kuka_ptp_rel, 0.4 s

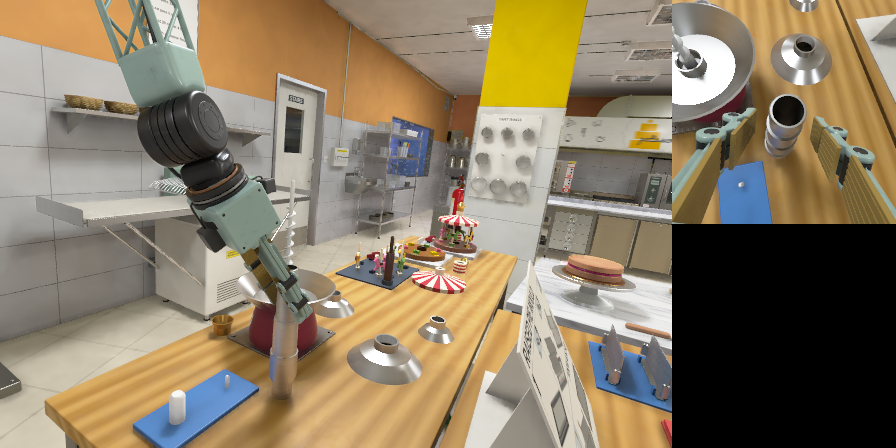R joints -14 35 124 103 22 40, 737 295 1068, 31 45 -84, 81 -58 0, 74. Torso joints 239. Camera 954 -295 1344, -22 95 -20, 97 24 9

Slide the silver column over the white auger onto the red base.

PTP_REL {A1 -0.15, A2 0.48, A3 -0.26, A4 0.62, A5 0.00, A6 -0.51}
